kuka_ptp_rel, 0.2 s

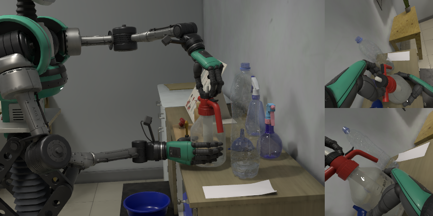R joints 16 19 -48 86 105 52 11, 567 -76 932, 87 49 0, 49 -87 2, 96, tips 15 -15 121, 21 109 122, 4 108 124, -13 107 122, -28 104 102. L joints 91 16 -83 72 85 -58 3, 570 -72 1096, 0 -1 -100, -60 80 -1, 34, tips 15 -23 124, 24 -74 126, 6 -72 125, -10 -43 56, -22 -42 51. Torso joints 341. Base. Camera 363 -1371 1331, 5 98 -21, 100 -6 -5

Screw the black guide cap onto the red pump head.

R: PTP_REL {A1 -0.04, A2 0.05, A3 0.01, A4 0.07, A5 0.00, A6 0.01, A7 0.01}
R: GRIP(93.2)
L: PTP_REL {A1 -2.05, A2 -2.87, A3 4.21, A4 -7.61, A5 8.04, A6 -4.27, A7 -21.32}
L: GRIP(19.1)
L: SET_thumb({thumb_x -0.2, thumb_y 1.0, thumb_z 1.0})
L: SET_index({index_x 0.4, index_y -1.4, index_z 0.4})
L: SET_middle({middle_x 0.0, middle_y -1.0, middle_z 1.0})
